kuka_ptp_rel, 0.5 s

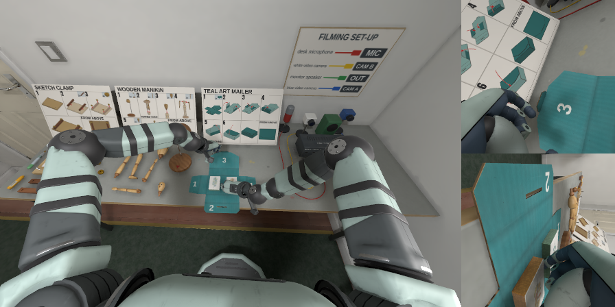R joints 98 11 31 109 -17 35 -126, 465 21 8, 64 2 -77, -2 100 1, 49, tips 7 -2 104, 9 81 105, 5 36 62, -8 34 54. L joints 100 33 64 93 38 10 -60, 568 107 90, -4 0 -100, -87 49 3, 30, tips 13 -10 91, 13 -68 91, 5 -37 62, -8 -34 56. Torso joints 733. Base. Camera 128 4 665, 63 3 -78, 5 -100 0

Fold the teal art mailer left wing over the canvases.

R: GRIP(47.6)
L: PTP_REL {A1 -0.04, A2 9.25, A3 -4.54, A4 3.17, A5 -10.14, A6 -12.58, A7 -22.30}
L: GRIP(30.0)
